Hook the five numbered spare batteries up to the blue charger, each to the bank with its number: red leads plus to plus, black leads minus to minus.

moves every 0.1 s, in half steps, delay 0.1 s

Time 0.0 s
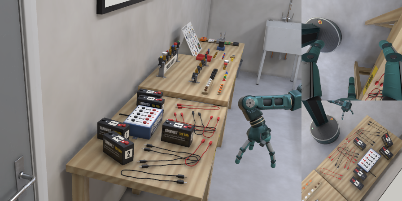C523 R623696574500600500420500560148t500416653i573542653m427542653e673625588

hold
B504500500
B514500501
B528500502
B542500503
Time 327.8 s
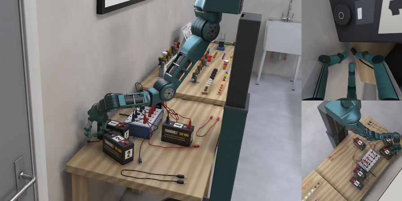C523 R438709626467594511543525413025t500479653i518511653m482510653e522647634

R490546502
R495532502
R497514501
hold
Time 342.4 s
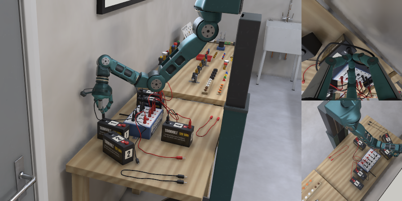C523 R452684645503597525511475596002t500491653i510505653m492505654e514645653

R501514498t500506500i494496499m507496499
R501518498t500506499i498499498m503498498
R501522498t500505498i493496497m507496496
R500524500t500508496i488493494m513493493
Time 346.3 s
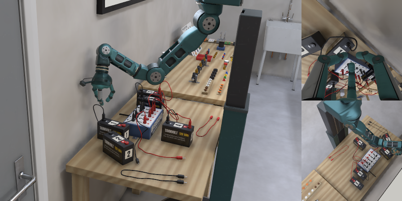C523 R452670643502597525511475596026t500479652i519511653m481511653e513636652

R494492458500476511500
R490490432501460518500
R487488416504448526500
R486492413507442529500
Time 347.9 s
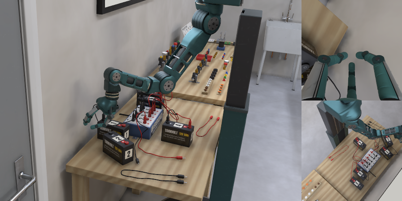C523 R443681596435575490424435510026t500479652i519511653m481511653e524640634

R517528457519436511500
R520524459520436509500
R524522460518434508500
R528520462518434508500
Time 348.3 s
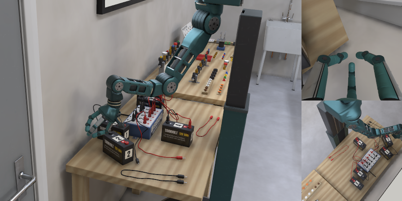C523 R447687586438573471435432466026t500479652i519511653m481511653e527641632

R529516463518434508500
R532512462520434509500
R533512464520434509500
R537512466518434508500
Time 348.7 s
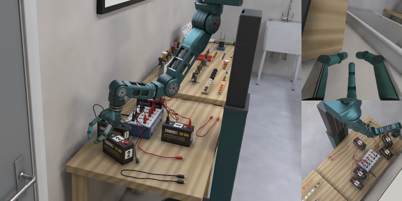C523 R453690578451575455463436433026t500479652i519511653m481511653e529641630

R538510468518436508500
R529506480515454506500
R513500490507478503500
hold
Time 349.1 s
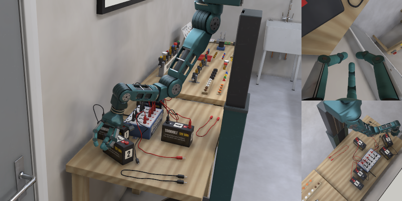C523 R460692573466579448495444417026t500479652i519511653m481511653e530642629

hold
R515504491508476501500
R531506483518450504500
R541508481524436506500
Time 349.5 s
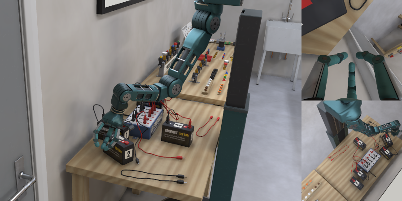C523 R461692572470580448501445416026t500479652i519511653m481511653e530642629

R543510482524434506500
R543512486526436505500
R540510489526438505500
R540510493527438503500
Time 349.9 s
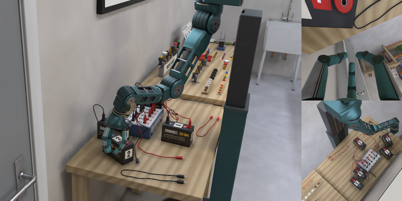C523 R472695568492589455547463419026t500479652i519511653m481511653e533641625

R540512498529438504500
R541514501530438502500
R540514502530438500500
R537514505532438501500
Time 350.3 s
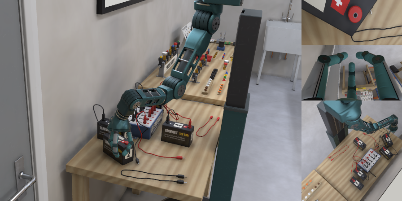C523 R480697568507596474579479442026t500479652i519511653m481511653e535640622

R536514507532440501500
R535516511535440500500
R534516513536440498500
R531516514536442498500
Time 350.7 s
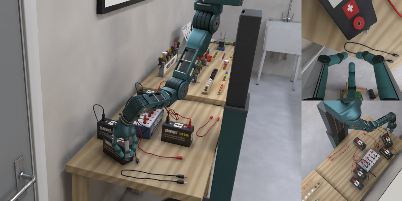C523 R487700570512599498595488472026t500479652i519511653m481511653e537640619

R530516515536442498500
R530516517537442496500
R528518521537444494500
R523518521539444495500
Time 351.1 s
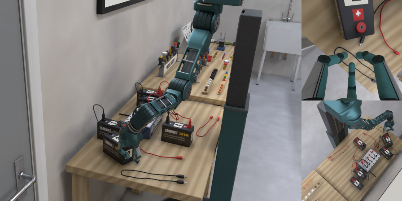C523 R494704575507594532598488515026t500479652i519511653m481511653e542639615

R523518523539444495500
R522520525539444495500
R520520529539448495500
R516516524530458496500
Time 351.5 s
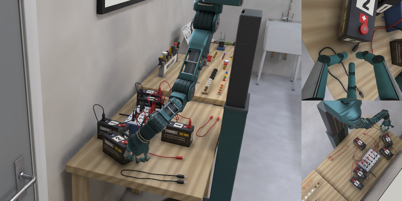C523 R498707580494583555587477544026t500479652i519511653m481511653e545640614

R508512517521472496500
hold
R501502503
R500500500500500500500
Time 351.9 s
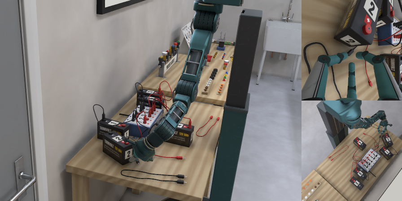C523 R499709584482573566575467557026t500479652i519511653m481511653e548641613

hold
hold
R498512519501502498500
R494526534501504498500
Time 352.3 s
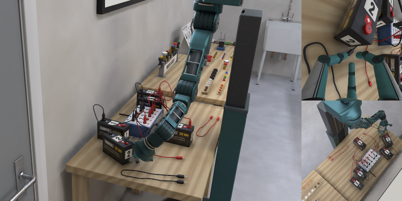C523 R499709584482573566575467557026t500479652i519511653m481511653e548641613

R493538536
R494538524
R498532514
R500518504
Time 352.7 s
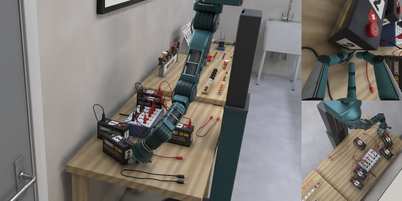C523 R498717591484573567575465556026t500479652i519511653m481511653e547642616

R500510500
Rt500498501
R502508501t500497502
Rt500496502
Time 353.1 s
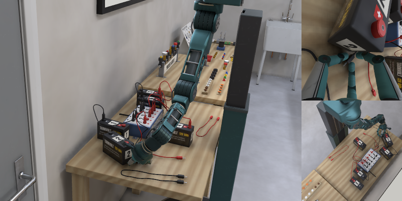C523 R498718590484573566576466556023t500481651i519511653m483510652e547642616

Rt500499502i497498500m501499501
Rt500503501i495497500m503498501
hold
Rt500504501i495497500m504498500
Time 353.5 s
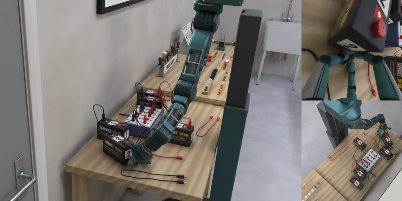C523 R498718590483573566576466556018t500484652i516509653m485509652e547642616

Rt500498501i495497500m499500500
Ri495497500
Ri495497500
Ri495497499
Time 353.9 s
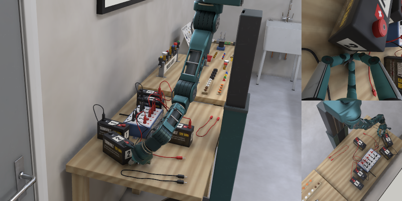C523 R498718590483573566576466556012t500485652i510506653m486508652e547642616

Ri495497500
Rt500501500i496498498m503499499
Rt500504498i492496495m507496497
hold
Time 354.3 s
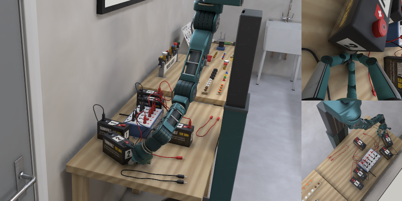C523 R498718590483573567575466556010t500486651i508505653m486508652e547642616

hold
R502498501
R502488501
R500478500t500505498i493496496m507496496
R499470502t500506497i496498498m508495495
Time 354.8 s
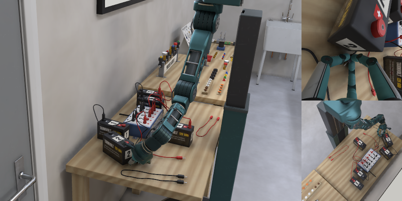C523 R498717590484573566575466556007t500486651i504503651m487508652e547642616

R500474500t500507497m510494495
R500480500t500508496i497498498m510493494
Rm510493494
Rm510493494
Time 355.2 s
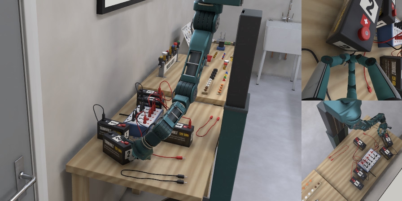C523 R498712590484573566575466556005t500486651i503502650m487507651e548644619

Rm509492494
Ri498498499m509492494
Rm509492494
Rt500508496m509492494
R504498500500502500500m509491494
R519496497498504499500i498499499m509491494
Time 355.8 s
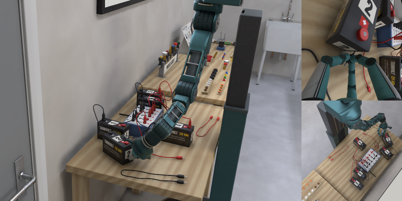C523 R498712591484573566575466556005t500486651i503502650m487507651e548644619

R537492496499504497500t499509496i499499499m509491494
R562492499495500498500t499509496m509490494
R574496500491494500500t499509496i499499500m509490494
R564506499497490501500t499509495i499498499m510489493
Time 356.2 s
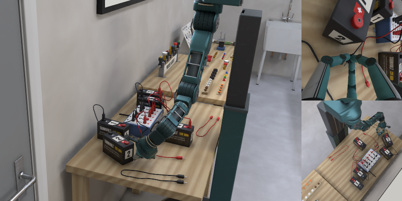C523 R507710590485575564576467556005t500486651i503502650m487507651e555648624

R541514496507490503500t499511495i497498499m511488492
R518522495508494501500t499509496i500499500m509490494
R504528495t499509495i500499500m509489493
R499526497t499509495i500499500m509489493
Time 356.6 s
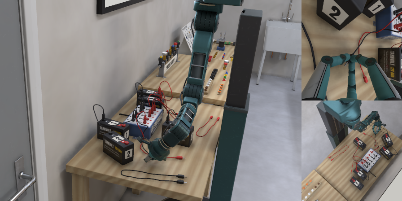C523 R515713589480573565573466560005t500486651i503502650m487507651e557648623

R500520500t499510495m509489493
Rt499510495m509489493
Rt499510495m509489493
Rt499509495m509489493
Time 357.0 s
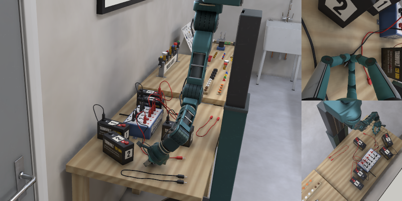C523 R515717589481573565573466559005t500487651i504502651m487507651e557647622

Rt499509495m509489493
Rt499507497m507492495
Rt500502499m502497499
Rt500499500i501500500m499500500
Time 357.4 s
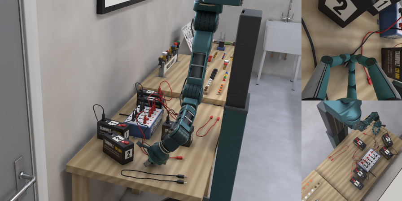C523 R515717589481573565573466560005t500486651i504502651m487507651e557647622

Rt500499500i501501500m499501500
Rt500498500i502501500m499501500
Ri503502500m498501499
Rt500495500i507504501m496503500
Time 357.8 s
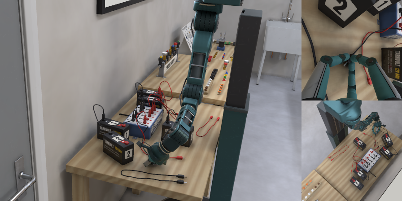C523 R515717589481573565573466560009t500484652i505503650m485509652e557647622

R500498500t500494500i512507501m495503500
Rt500496501i511506502m497502501
Rm500500501
Ri504502501
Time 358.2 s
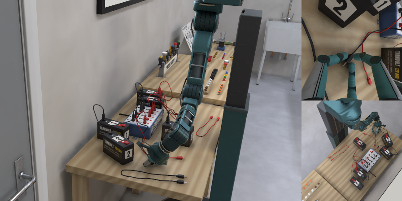C523 R515717589481573565573466560024t500479652i515509652m481511652e557647622

hold
R499498502
hold
R500498500
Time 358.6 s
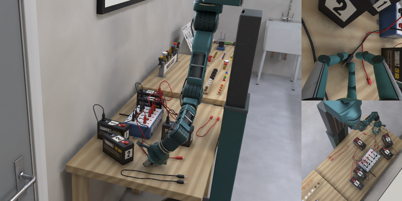C523 R515716589481573565573466560025t500479653i518510652m482510653e557647622

hold
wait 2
R502486496
R502472490
R508462477
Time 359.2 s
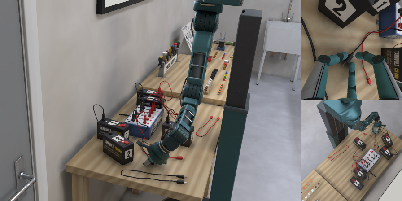C523 R515714588481573565573466560025t500479653i518510652m482510653e557647622

R511462465
R508474471
hold
hold
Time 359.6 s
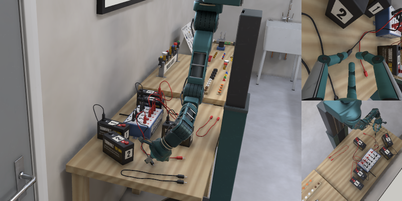C523 R516708583481573565573466560025t500479653i518510652m482510653e557645618

hold
hold
hold
R499498497493512497500
